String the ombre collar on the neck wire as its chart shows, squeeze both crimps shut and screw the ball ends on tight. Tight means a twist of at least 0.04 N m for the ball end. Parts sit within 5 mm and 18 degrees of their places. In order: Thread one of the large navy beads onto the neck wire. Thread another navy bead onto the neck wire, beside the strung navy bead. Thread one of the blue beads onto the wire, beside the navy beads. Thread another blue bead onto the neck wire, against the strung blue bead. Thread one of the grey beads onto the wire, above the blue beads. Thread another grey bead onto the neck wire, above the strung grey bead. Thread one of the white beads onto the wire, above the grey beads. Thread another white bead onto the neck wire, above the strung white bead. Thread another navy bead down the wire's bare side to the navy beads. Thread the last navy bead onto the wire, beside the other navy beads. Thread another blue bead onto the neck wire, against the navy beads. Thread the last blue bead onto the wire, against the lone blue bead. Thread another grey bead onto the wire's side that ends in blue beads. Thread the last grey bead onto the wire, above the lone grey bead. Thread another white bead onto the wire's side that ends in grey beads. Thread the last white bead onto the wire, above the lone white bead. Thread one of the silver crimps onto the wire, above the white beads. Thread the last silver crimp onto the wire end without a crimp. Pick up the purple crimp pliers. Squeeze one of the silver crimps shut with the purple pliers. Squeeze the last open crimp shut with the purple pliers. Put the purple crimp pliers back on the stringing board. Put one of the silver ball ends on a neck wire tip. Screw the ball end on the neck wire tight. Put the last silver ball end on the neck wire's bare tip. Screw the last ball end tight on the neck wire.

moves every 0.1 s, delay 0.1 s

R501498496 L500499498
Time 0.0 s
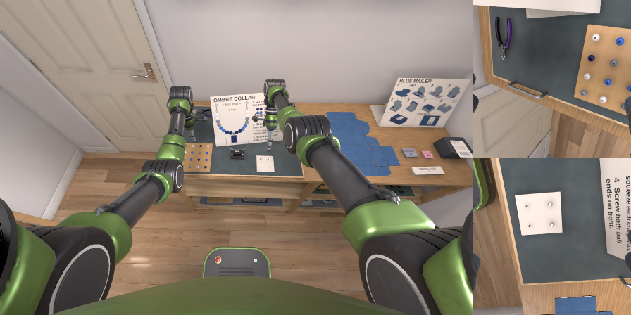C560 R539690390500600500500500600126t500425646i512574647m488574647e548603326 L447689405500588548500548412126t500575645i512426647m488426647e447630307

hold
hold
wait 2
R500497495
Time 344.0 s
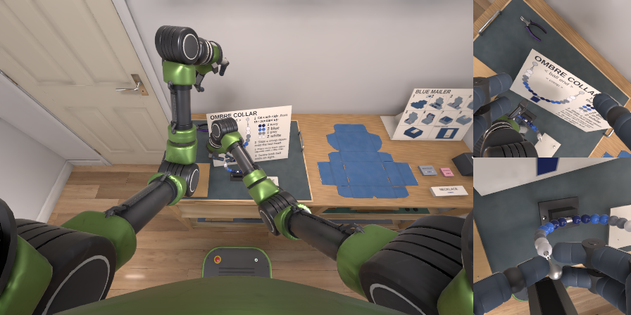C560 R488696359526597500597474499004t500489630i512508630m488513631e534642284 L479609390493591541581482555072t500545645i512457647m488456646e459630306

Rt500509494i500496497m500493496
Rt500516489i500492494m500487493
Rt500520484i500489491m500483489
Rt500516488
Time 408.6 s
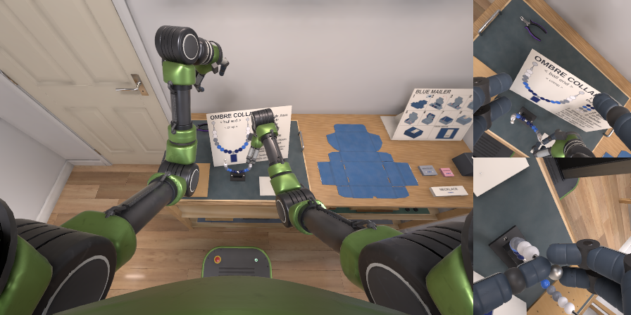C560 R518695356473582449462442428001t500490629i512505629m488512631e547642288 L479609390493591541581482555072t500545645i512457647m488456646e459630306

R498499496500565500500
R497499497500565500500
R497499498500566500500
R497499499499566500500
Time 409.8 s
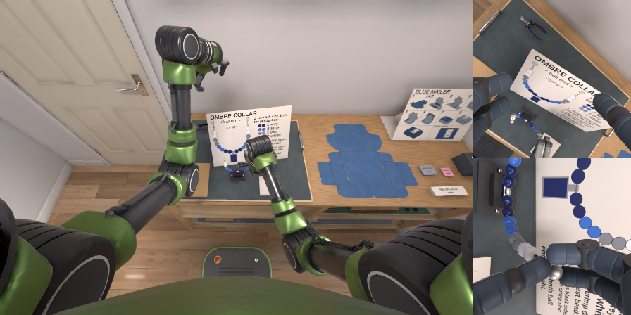C560 R516695359489581557484442580000t500491629i512504629m488512631e551653261 L478609390493591541581482555072t500545645i512457647m488456646e459630306

R501499502500566501500
R501499502500566501500
R502499502500566500500
R502499501500566500500m500493497
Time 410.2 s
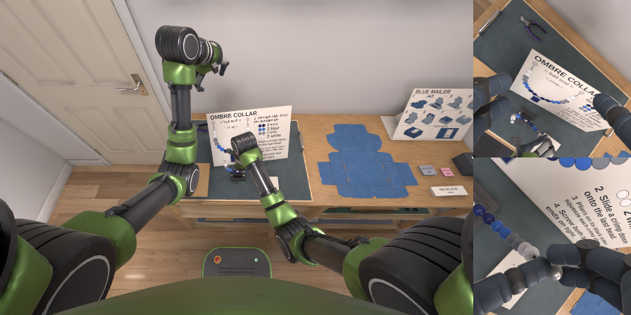C560 R517696360535581547548442565000t500491629i512504629m488512631e546651267 L479609390493591541581482555072t500545645i512457647m488456646e459630306

R503499501500566500500
R503499500501566501500
R503499499501565501500
R504499499500565500500
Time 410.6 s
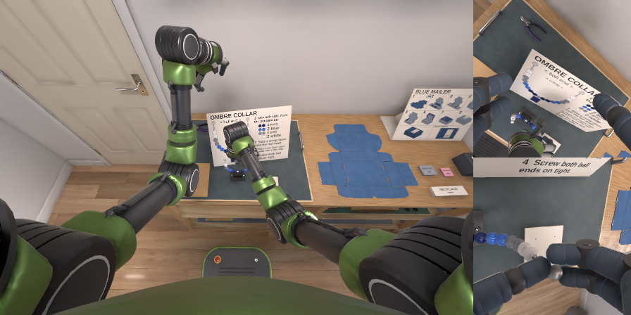C560 R519696360558581506581442508000t500491629i512504629m488511631e540646279 L479609390493591541581482555072t500545645i512457647m488456646e459630306

R504499498500564500500
R503499498500561500500t500503499m500495497
R502499497501552500500t500501500m500498499
R502499498501542500500t500499500i500501500m500501500
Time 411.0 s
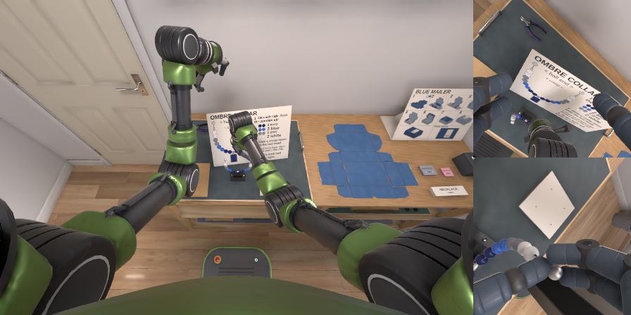C560 R520696358545581463563441449001t500490629i512504629m488512631e538640289 L479609390493591541581482555072t500545645i512457647m488456646e459630306

R502498497501526500500t500498500i500502500m500502500
R501499497500510500500t500497499i500504500m500503499
R500499498500490500500t500496499i500505500m500504499
R499499499500474500500m500503500
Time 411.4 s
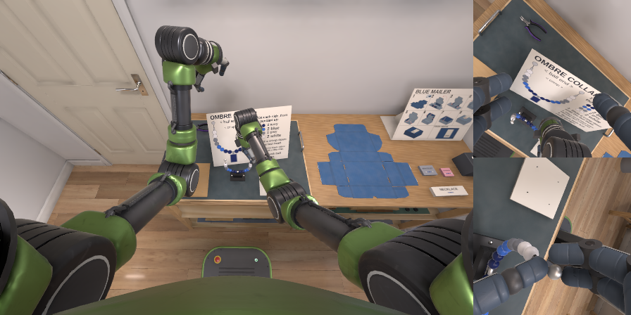C560 R520695357533581452546442433006t500488629i512507629m488514631e540639291 L479609390493591541581482555072t500545645i512457647m488456646e459630306

R498499500500458500500t500498500i500505501m500500501
R497499500500447500500t500499501i500505501m500499500
R497499500500440500500
R497500499500436501500i500502501
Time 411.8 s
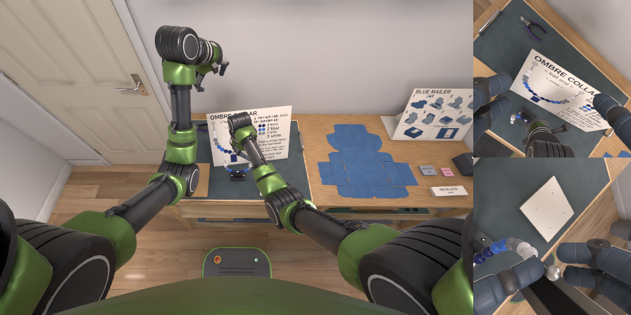C560 R520695358553581475574442466012t500485629i512513630m488516631e539641288 L479609390493591541581482555072t500545645i512457647m488456646e459630306

R497499499500435501500i500501501
R497500498500435500500m500499500
R497499498500435500500
R498500498500434500500
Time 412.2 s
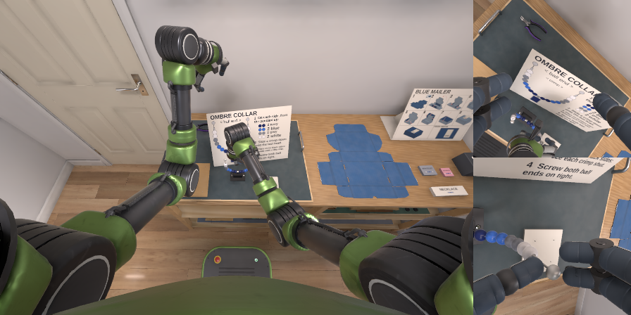C560 R518695359554582522576442530013t500485629i512514630m488515631e541646277 L479609390493591541581482555072t500545645i512457647m488456646e459630306

R498500497500434500500
R499500497500434500500
R499499496500435499500
R499499496500435500500
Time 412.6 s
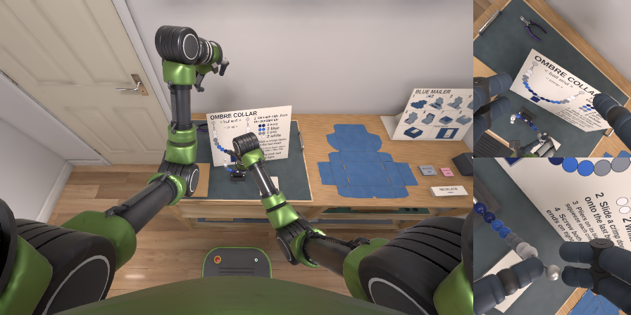C560 R517695360520581554529442576013t500485629i512514631m488514631e547651266 L479609390493591541581482555072t500545645i512457647m488456646e459630306

R499500495500434500500
R500500496500434500500
R501499496500434499500
R502499496500434499500
